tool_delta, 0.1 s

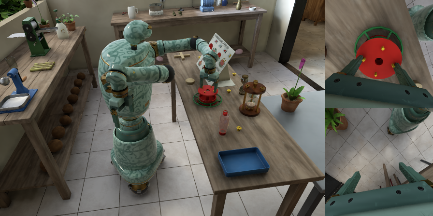R -198 604 780, 0 100 0, 41 0 91, 110. L 260 751 1237, 0 100 1, -79 -1 62, 89. Base. Camera 845, -3 58 81, 100 5 0

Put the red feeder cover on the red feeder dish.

R501500500500500500500 L498500508501500500494 B500500500
